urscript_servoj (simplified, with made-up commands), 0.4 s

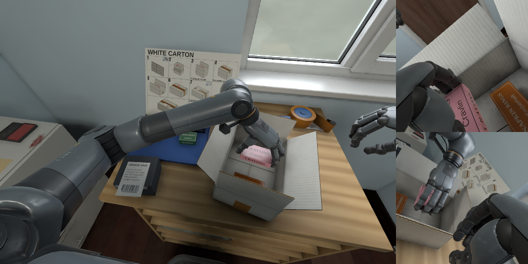R joints -5 61 35 126 106 -88 -28, 433 -343 242, 11 15 -98, 54 82 18, 14, tips 17 32 123, 25 61 125, 6 62 124, -14 62 121. L joints 57 26 -52 105 83 -74 -26, 452 -126 116, -2 -3 -100, 24 97 -3, 91, tips 17 11 122, 28 -96 125, 6 -96 125, -17 -97 121. Torso joints 657. Base. Camera 128 12 560, 66 11 -74, 16 -99 0
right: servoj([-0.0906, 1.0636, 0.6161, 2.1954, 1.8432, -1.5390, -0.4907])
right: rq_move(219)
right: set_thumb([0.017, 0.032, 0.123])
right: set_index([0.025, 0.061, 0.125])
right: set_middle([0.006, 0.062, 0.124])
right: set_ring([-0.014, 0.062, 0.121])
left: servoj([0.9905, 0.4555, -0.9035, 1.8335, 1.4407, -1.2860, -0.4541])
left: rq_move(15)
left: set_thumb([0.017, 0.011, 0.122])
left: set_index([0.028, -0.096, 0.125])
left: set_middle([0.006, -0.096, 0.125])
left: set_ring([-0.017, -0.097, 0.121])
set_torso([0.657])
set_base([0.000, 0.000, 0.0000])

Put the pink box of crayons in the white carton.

right: servoj([-0.0901, 1.0640, 0.6173, 2.1955, 1.8443, -1.5397, -0.4897])
right: set_thumb([0.017, 0.031, 0.124])
right: set_middle([0.006, 0.062, 0.125])
left: servoj([0.9034, 0.4427, -1.0110, 1.7657, 1.3677, -1.1665, -0.5530])
left: rq_move(54)
left: set_thumb([0.017, -0.016, 0.126])
left: set_index([0.028, -0.081, 0.126])
left: set_middle([0.006, -0.083, 0.125])
left: set_ring([-0.017, -0.091, 0.122])
